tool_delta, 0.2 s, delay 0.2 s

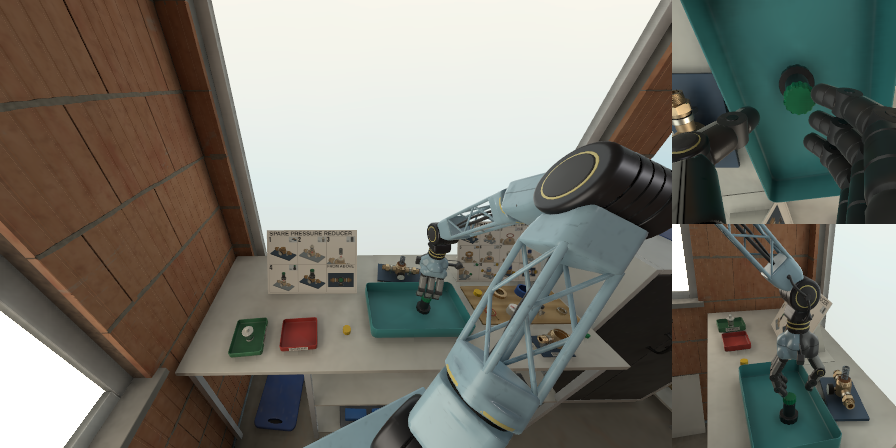R 377 731 643, 1 100 2, -25 2 -97, 52, tips 0 -38 176, 30 35 178, 0 37 178, -30 35 178. Camera 858, 0 55 84, 100 0 0

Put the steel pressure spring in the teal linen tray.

R457426467496499500489t500509499i500496500m500495500r500495499
